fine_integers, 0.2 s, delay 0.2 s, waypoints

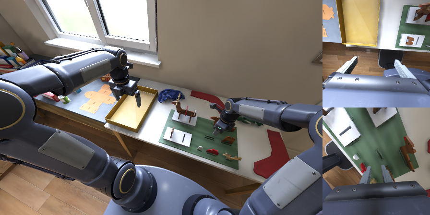R 458 -156 142, 0 0 -100, 90 -43 0, 30. L 358 320 315, 0 0 -100, 0 -100 0, 110. Base. Camera 44 28 747, 60 22 -77, 35 -94 0
45832,-15570,14241,-26552,-16701,2,2974,35812,31991,31475,31399,-1,-28,11000,0,0,0

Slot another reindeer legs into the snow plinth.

47268,-22159,14344,-23798,-20410,34,2974,35883,31985,31409,31409,0,-15,11000,18,26,2
